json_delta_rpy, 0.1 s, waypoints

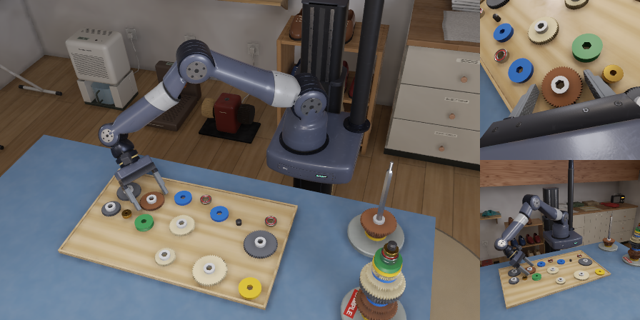R 440 -375 24, 36 61 -71, 87 -50 0, 85. Base. Camera 1192 248 1017, -67 -29 -68, -34 94 -6

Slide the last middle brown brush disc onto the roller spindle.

{"arm": {"position": {"x": -0.6, "y": 0.3, "z": -1.6}, "rotation": {"roll": -0.1, "pitch": 0.2, "yaw": 0.2}, "grip": 0.42}}
